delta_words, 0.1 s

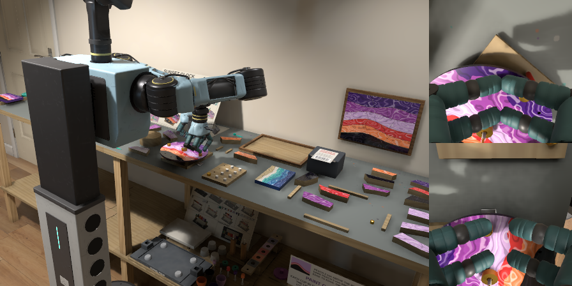R -42 591 1344, -1 100 -3, -56 -3 -83, 14, tips 19 -15 109, 19 15 109, -19 14 109, -19 -14 109. L -87 591 1486, -1 100 -1, 100 1 8, 0, tips 19 7 109, 19 -6 109, -19 -7 108, -19 7 109. Base. Camera 649, 1 38 93, 100 -4 0

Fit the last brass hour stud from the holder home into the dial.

R right 17 down 9 near 53 tipaway 1 tipright 1t500500500i500501500m500501500r500499501 L right 33 down 4 away 5 cw 17 tipright 1t500499499i500502499m500502499r500498499 B500500500
